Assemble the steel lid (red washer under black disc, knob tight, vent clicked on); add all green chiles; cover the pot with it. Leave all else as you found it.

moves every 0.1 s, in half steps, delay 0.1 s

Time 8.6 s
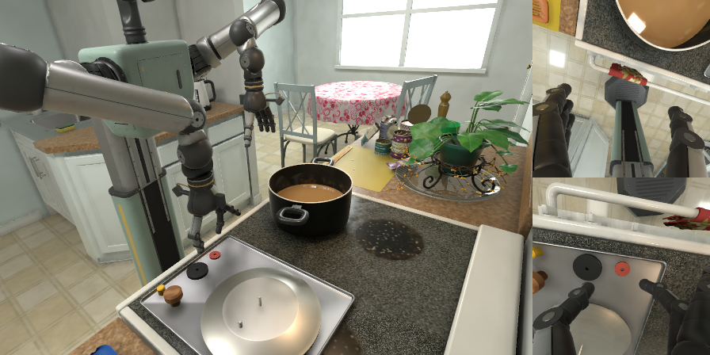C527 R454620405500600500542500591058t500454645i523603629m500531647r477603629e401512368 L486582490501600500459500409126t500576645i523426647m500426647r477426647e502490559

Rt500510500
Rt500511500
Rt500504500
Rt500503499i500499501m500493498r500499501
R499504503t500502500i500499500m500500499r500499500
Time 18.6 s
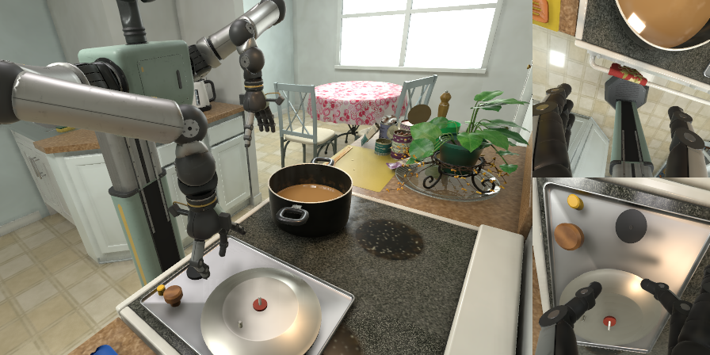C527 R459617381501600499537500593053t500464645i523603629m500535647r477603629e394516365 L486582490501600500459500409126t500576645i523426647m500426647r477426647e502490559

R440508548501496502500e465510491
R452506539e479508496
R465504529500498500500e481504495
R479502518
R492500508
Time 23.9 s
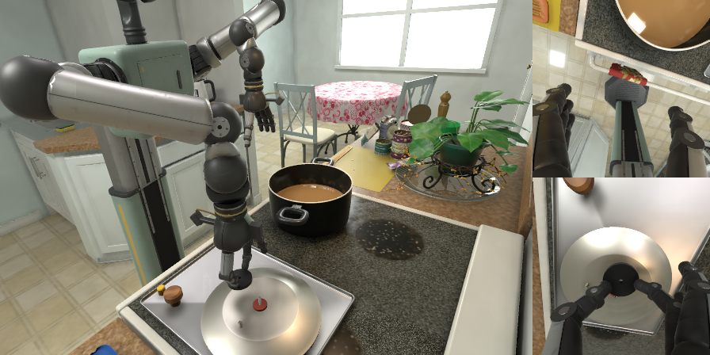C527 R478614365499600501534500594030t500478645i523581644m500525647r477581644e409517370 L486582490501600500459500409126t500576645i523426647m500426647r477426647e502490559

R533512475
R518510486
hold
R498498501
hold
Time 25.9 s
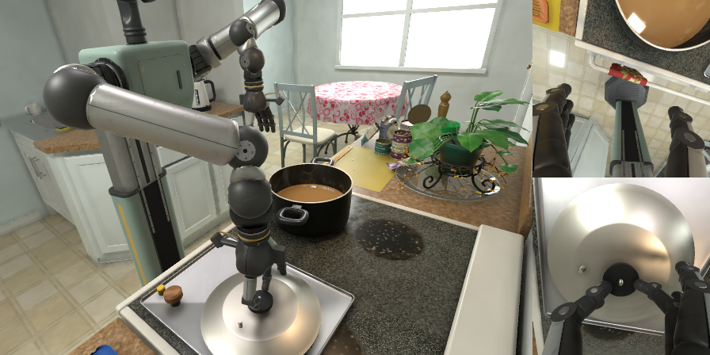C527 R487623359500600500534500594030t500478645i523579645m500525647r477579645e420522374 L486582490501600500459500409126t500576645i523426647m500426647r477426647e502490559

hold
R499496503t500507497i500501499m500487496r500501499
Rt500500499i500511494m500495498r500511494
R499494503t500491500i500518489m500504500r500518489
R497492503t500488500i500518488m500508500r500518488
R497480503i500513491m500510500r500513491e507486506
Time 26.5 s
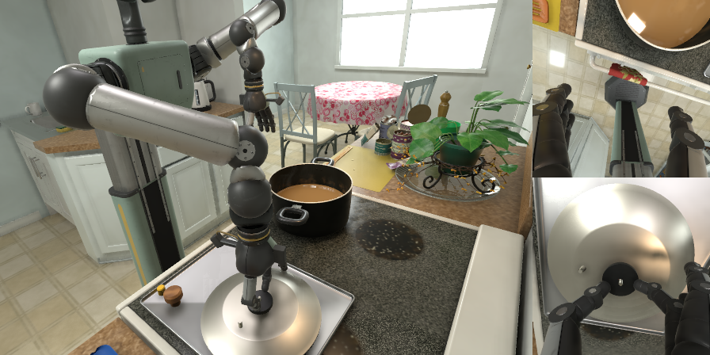C527 R487622359500600500534500594033t500474645i523591638m500526646r477591638e419522374 L486582490501600500459500409126t500576645i523426647m500426647r477426647e502490559

R496468502i500509493m500506500r500509493
R499474503
Ri500502498r500502498
hold
Ri500502498r500502498
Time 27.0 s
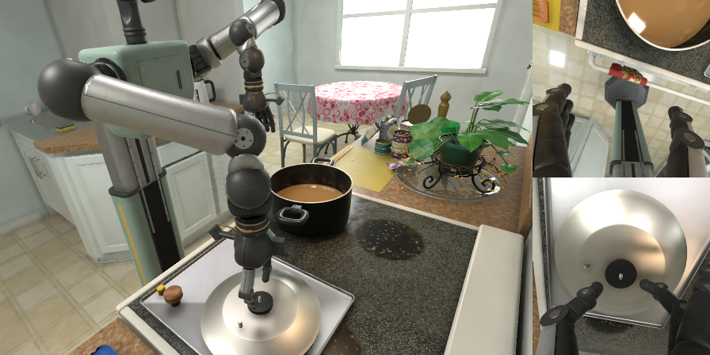C527 R487618359500600500534500594050t500466645i523601631m500533646r477601631e419519374 L486582490501600500459500409126t500576645i523426647m500426647r477426647e502490559

R495498502500496500500i500503497r500503497
R473492508500474500500
R447486513500450500500
R423484514500428500500
R409486516500414500500
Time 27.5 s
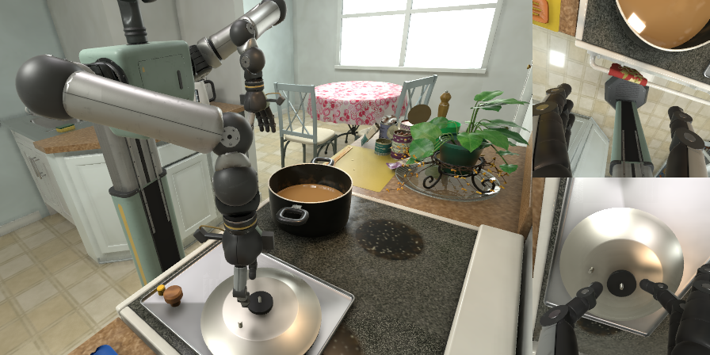C527 R480617360500600500508500600050t500465645i523600631m500533646r477600631e413517371 L486582490501600500459500409126t500576645i523426647m500426647r477426647e502490559

R405496518500408500500
R404506521500406500500
R409510521500410500500
R412510519498412501500
R420510516499420503500
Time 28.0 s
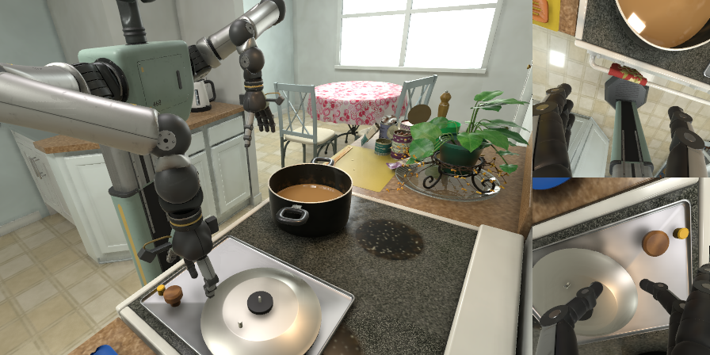C527 R454617365501600500430500571050t500465645i523600631m500533646r477600631e388515364 L486582490501600500459500409126t500576645i523426647m500426647r477426647e502490559

R430508516501432502500e438528493
R442504512500444500500e448530497
R454504509500456500500
R476502506500476500500
hold
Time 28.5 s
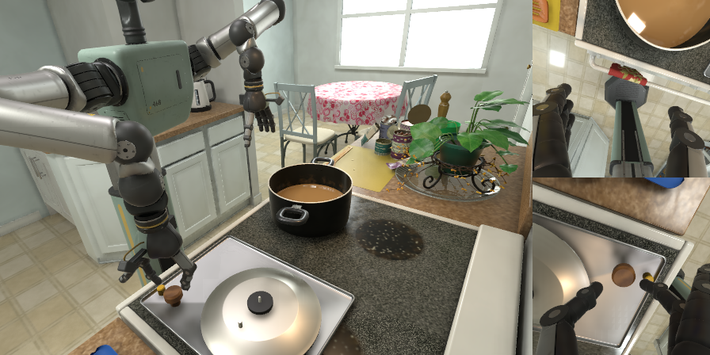C527 R438620368501600500403501525050t500465645i523600631m500533646r477600631e371521363 L485582490501600500459500409126t500576645i523426647m500426647r477426647e502490559

hold
hold
R498518505
R496538506
R495540504e510518498
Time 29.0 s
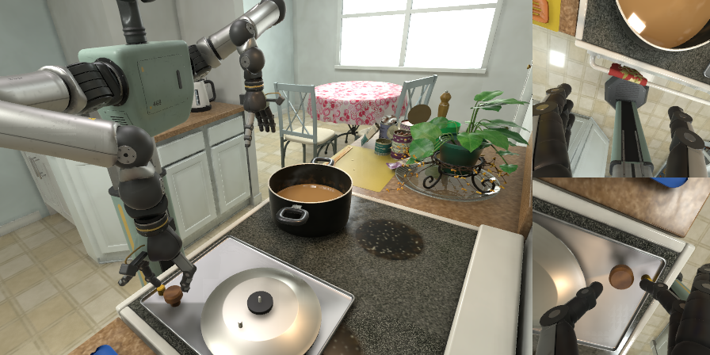C527 R438623368500600500403500524050t500465645i523600631m500533646r477600631e370521363 L486582490501600500459500409126t500576645i523426647m500426647r477426647e502490559

R499528503e513518499
R499514503e511510500
Re504504500
hold
hold
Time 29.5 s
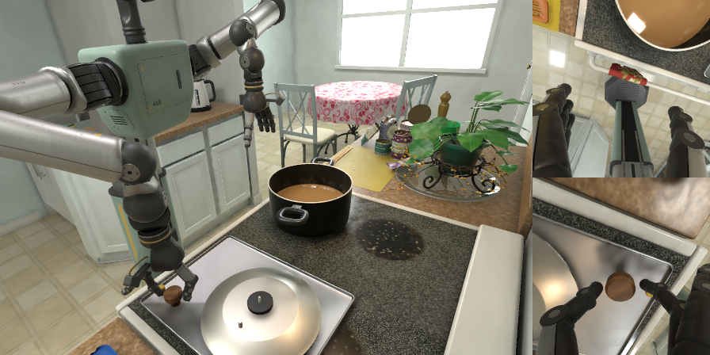C527 R438628368500600500403500524050t500465645i523600631m500533646r477600631e372525362 L486582490501600500459500409126t500576645i523426647m500426647r477426647e502490559

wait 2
Rt500503500i500502498m500497500r500502498
Rt500505500m500495500
hold
Rt500505500i500503497m500495500r500503497
Rt500505500m500495500
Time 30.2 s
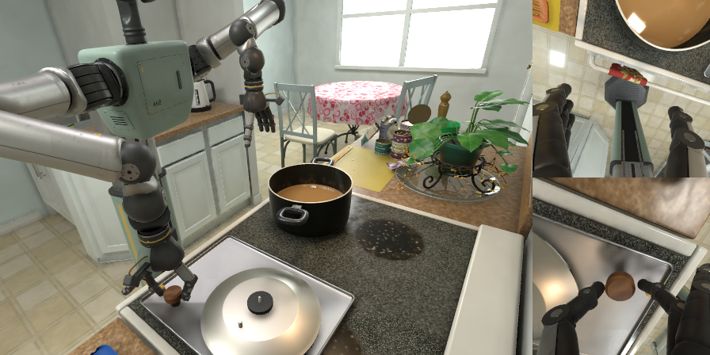C527 R438628368500600500403500524043t500468645i523599632m500530647r477599632e371525362 L486582490501600500459500409126t500576645i523426647m500426647r477426647e502490559

Rt500505500m500495500
Rt500505500m500495500
Rt500502499i500503497m500496499r500503497
Rt500505498i500501499m500491497r500501499
Rt500508498i500497502m500486496r500497502
Rt500508498i500495504m500487496r500495504
Rt500509498i500494504r500494504
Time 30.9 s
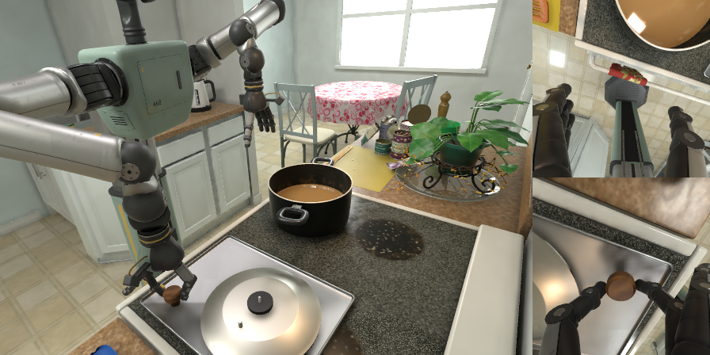C527 R438628368500600500403500524035t500472645i523597634m500525646r477597634e371525362 L486582490501600500459500409126t500576645i523426647m500426647r477426647e502490559

Ri500496503r500496503
hold
hold
R499468503
R503438501500496500500
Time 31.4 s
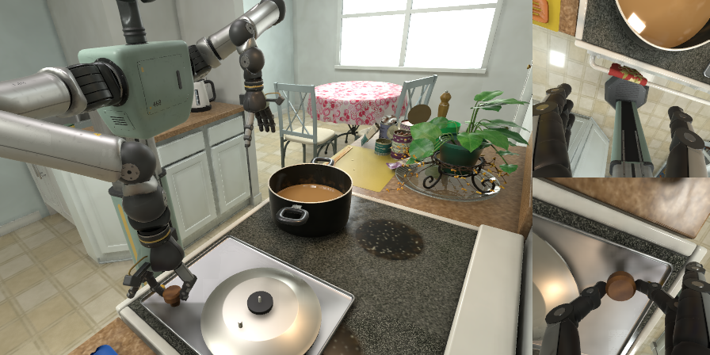C527 R438628368500600500403500524035t500472645i523589640m500525646r477589640e371525362 L486582490501600500459500409126t500576645i523426647m500426647r477426647e502490559

R525426498498474501500
R552436494498450501500
R580454489498426501500i500499500m500487497r500499501e583462505
R596474484501412502500e601462510
R599484482500406500500e606470517
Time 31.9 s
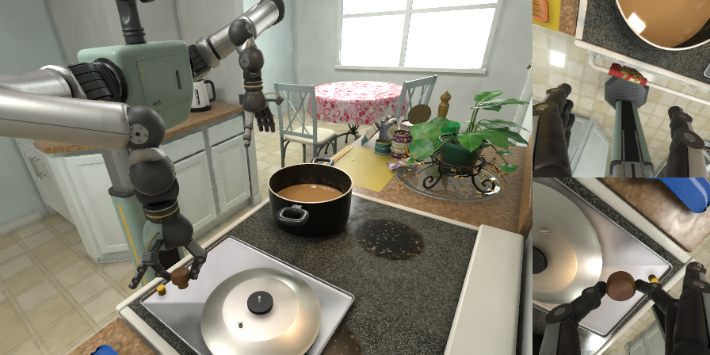C527 R448613366500600500401500490035t500472645i523589640m500525646r477589640e379518363 L485582490501600500459500409126t500576645i523426647m500426647r477426647e502490559

R596484484500406500500i500496502m500487496e602476523
R592482486497406499500i500494503e598476529
R586484486497414499500e592478534
R578486488499424498500i500494503
R564490491499436498500i500495502
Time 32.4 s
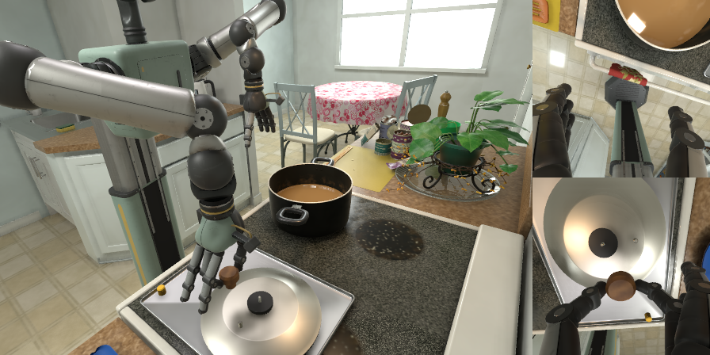C527 R474609361500600500443500418035t500472645i523583642m500525646r477588640e405511369 L486582490501600500459500409126t500576645i523426647m500426647r477426647e502490559

R548496494499450498500
R535500495499464498500
R519500498500480500500
hold
hold
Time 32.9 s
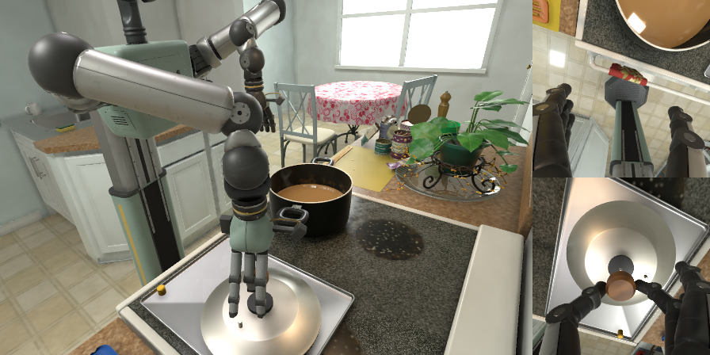C527 R487609359500600501482501402035t500472645i523578645m500525646r477588640e418510376 L486582490501600500459500409126t500576645i523426647m500426647r477426647e502490559

R496496502497502499500
hold
hold
R497510503
R495520504
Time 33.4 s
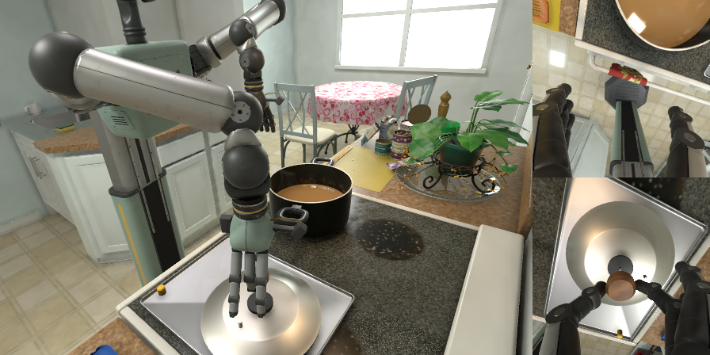C527 R487609358500600500481500402035t500472645i523578645m500525646r477588640e418510376 L486582490501600500459500409126t500576645i523426647m500426647r477426647e502490559

R493522505
R495520504
R497514503
R497512503
R499510503
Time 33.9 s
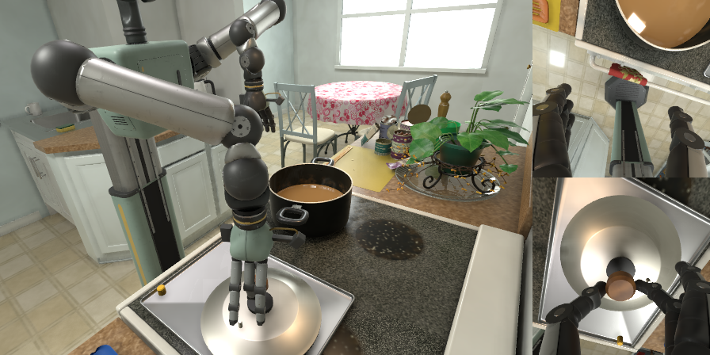C527 R486614359500600500481500402035t500472645i523578645m500525646r477588640e418513375 L486582490501600500459500409126t500576645i523426647m500426647r477426647e502490559

R499508503
R499506503
R499508503
R499508503
R497506503
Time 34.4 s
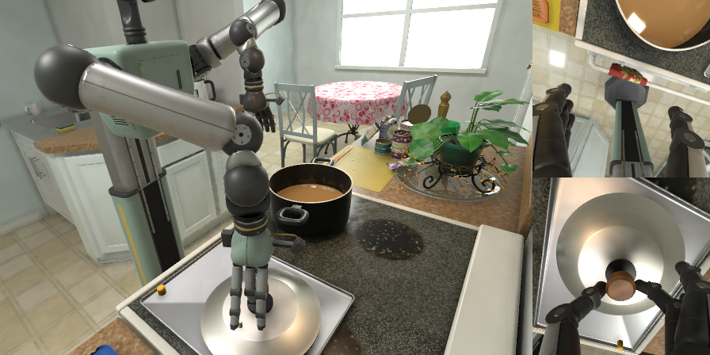C527 R486617359500600500481500402035t500472645i523578645m500525646r477588640e419514375 L486582490501600500459500409126t500576645i523426647m500426647r477426647e502490559

R497502503
hold
hold
R497500503500528500500
R497500503502562499500t500510498i500499501m500486496
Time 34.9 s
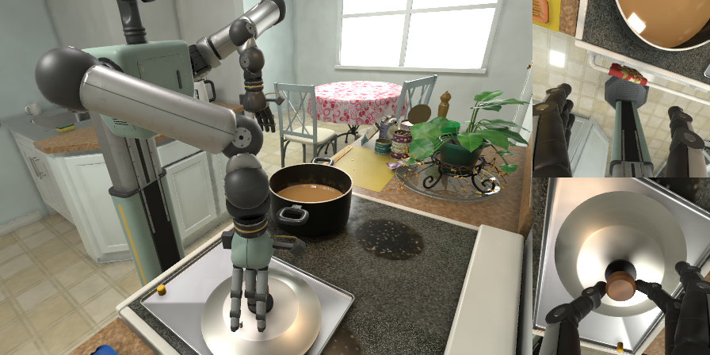C527 R486618359500600500478500402035t500473645i523578645m500525646r477588640e419515375 L486582490501600500459500409126t500576645i523426647m500426647r477426647e502490559

R496500502502590499500
R497500503500608500500
R497502503500616500500
R496502502500618500500
R496500502502618499500
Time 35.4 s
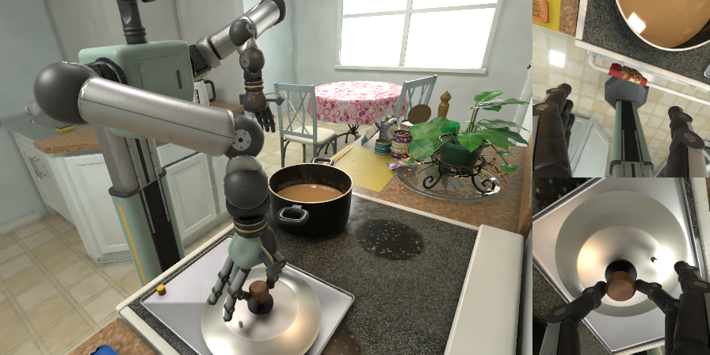C527 R486618359500600500409500458034t500473645i523577645m500525646r477588640e418520373 L486582490501600500459500409126t500576645i523426647m500426647r477426647e502490559

R496500502502620499500
R495502502501618502500e508514503
R495500502501618502500e509500505
R497500503500620500500e509500505
R497500503500620500500e505504502
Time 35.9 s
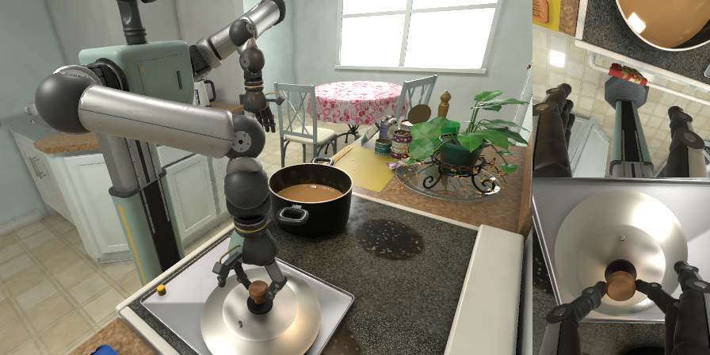C527 R486618359500600500422500562034t500472645i523577645m500525646r477588640e417524372 L486582490501600500459500409126t500576645i523426647m500426647r477426647e502490559

R496500502502620499500e509504505
R496502502502618499500e509504505
R497500503501618502500e511502506
R497500503501618502500e508504503
R497500503500618500500e509502505
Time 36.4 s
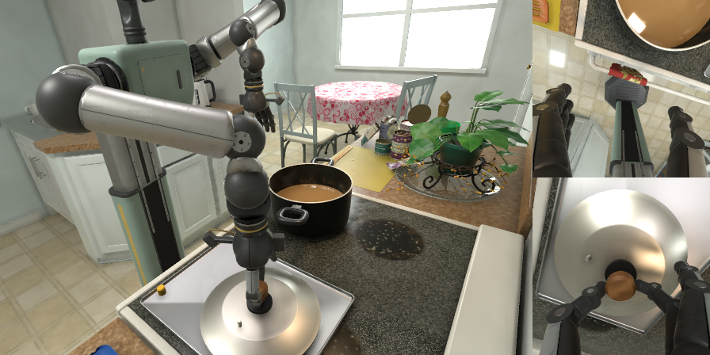C527 R487618359500600500523500597034t500472645i523577645m500525646r477588640e417524372 L486582490501600500459500409126t500576645i523426647m500426647r477426647e502490559

R497500503502616499500
R497500503502618499500e506502504
R498502501500618500500
R499500503500620500500e508504503
R499500503502620499500e505500502
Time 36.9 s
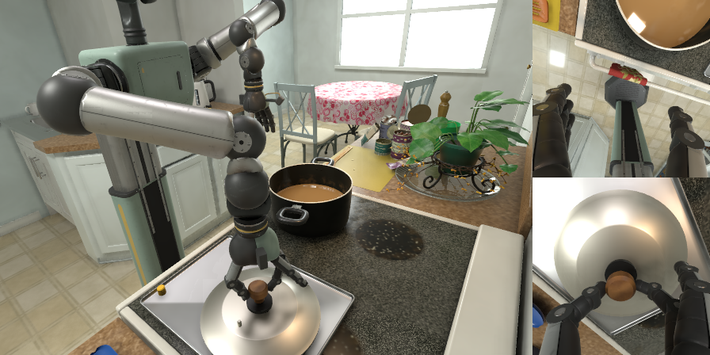C527 R486619359500600500597500524034t500473645i523577645m500525646r477588640e417524373 L485582490501600500459500409126t500576645i523426647m500426647r477426647e502490559

R499500503502618499500e509498505
R499500503500616500500e505504502
R499500503500616500500e505506502
R498500501500616500500
R500500500500600500500e504514500
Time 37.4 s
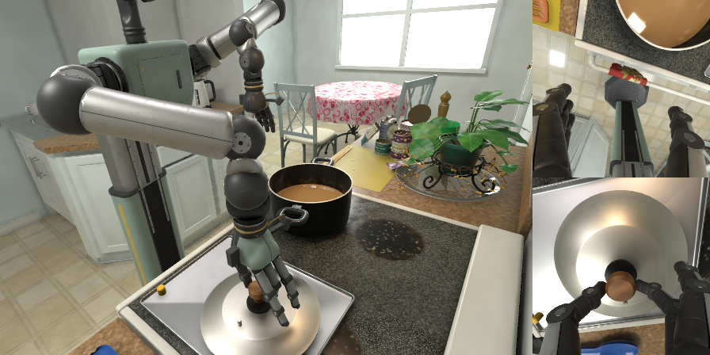C527 R486619359500600500564500423034t500472645i523577645m500525646r477588640e417524373 L485582490501600500459500409126t500576645i523426647m500426647r477426647e502490559

R501500502499574498500
R499500503499542498500
hold
hold
hold
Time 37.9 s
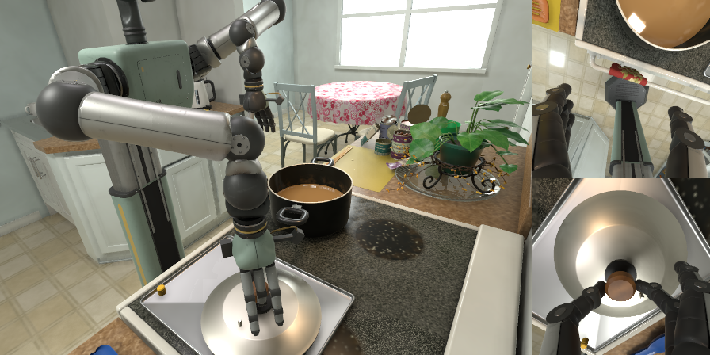C527 R486619359500600500523500403034t500472645i523577645m500525646r477588640e417527372 L486582490501600500459500409126t500576645i523426647m500426647r477426647e502490559

R499498503500500500500
hold
hold
hold
R499500503500496500500t500506498m500492498
R501500502500490500500t500501500m500499500
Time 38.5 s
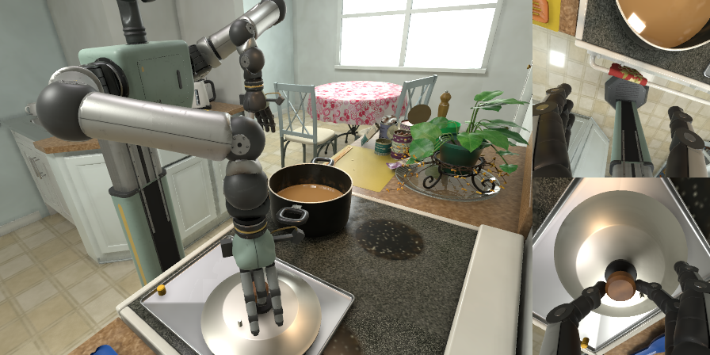C527 R486619359500600500523500403034t500472645i523577645m500525646r477588640e417527372 L486582490501600500459500409126t500576645i523426647m500426647r477426647e502490559

R501500502500468500500t500499500m500501500e511490506
R501500502500442500500e512478508
R499498503498414501500t500499500m500501500
R499496503497398499500t500499500
R499494503499390498500t500496500m500504500e507480506
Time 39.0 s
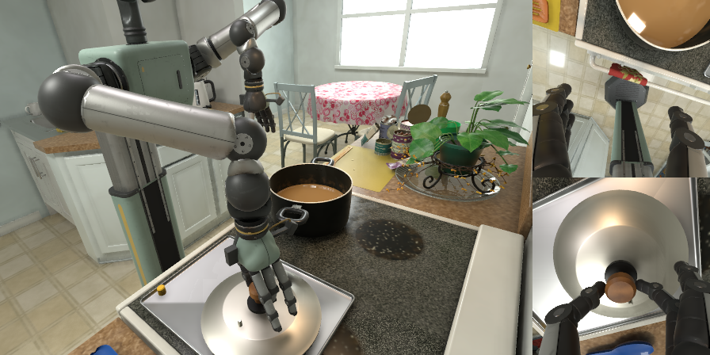C527 R487619359500600500568500427038t500470645i523577645m500527646r477588640e418523373 L486582490501600500459500409126t500576645i523426647m500426647r477426647e502490559

R497496503500390500500
R500498504498388501500i500502499m500503500r500501499
R500500504498388501500t500499500i500513493r500507495
R499496503500388500500i500514492m500501500r500511492
R497496503500390500500i500514492r500511491e506498504
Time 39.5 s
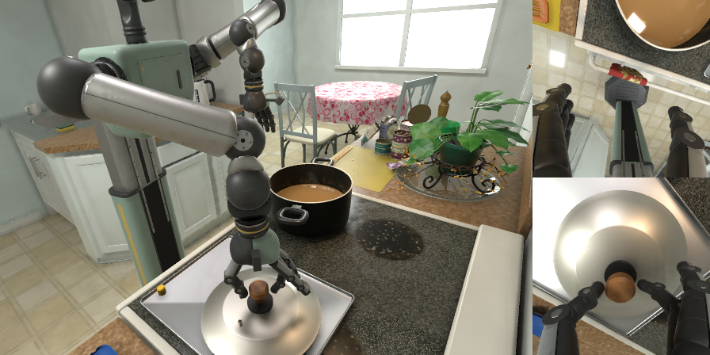C527 R487619359500600500597500522045t500467645i523584643m500530646r477592638e419518374 L486582490501600500459500409126t500576645i523426647m500426647r477426647e502490559

R497498503498388501500i500513491r500506495
R495500502498388501500i500512491r500504497e506502504
R497496503500386500500r500503498e503506501
R497498503500390500500r500504496
R498498501500390500500i500502498r500503497e505506502
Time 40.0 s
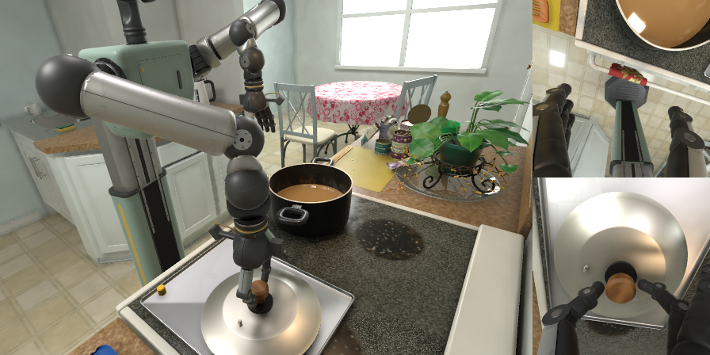C527 R486619360500600500529500596045t500467645i523601631m500531646r477600632e419517374 L486582490501600500459500409126t500576645i523426647m500426647r477426647e502490559

R499498503498388501500r500504496
R496498502498390501500r500504496e505506502
R499496503499388498500
R496498502500388500500e506500504
R498496501498390501500e505508502
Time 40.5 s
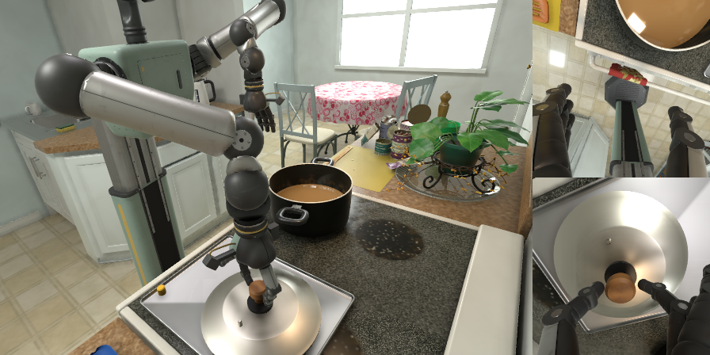C527 R486619359500600500431500573045t500467645i523602629m500531646r477598633e418517374 L486582490501600500459500409126t500576645i523426647m500426647r477426647e502490559

R498498501500388500500
R498500501500388500500r500504496e506500504
R499498503499388498500e505506502
R497496503499388498500
R496496502498388501500e508506503
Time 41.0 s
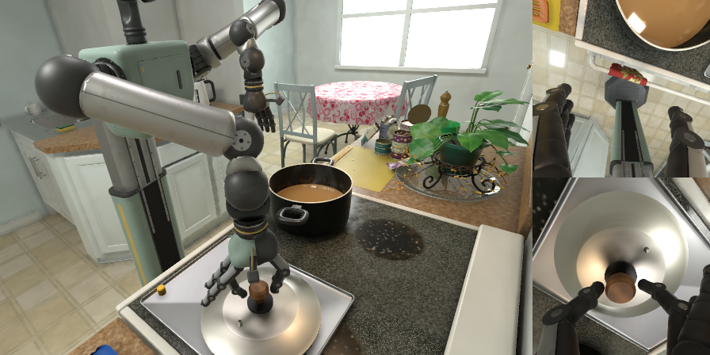C527 R486619359500600500403500477045t500467645i523602629m500531646r477598633e418518374 L486582490501600500459500409126t500576645i523426647m500426647r477426647e502490559

R499498503498388501500r500504496
R499500503500388500500
R501496502500392500500r500506494
R499496503498408501500
R499498503499430498500
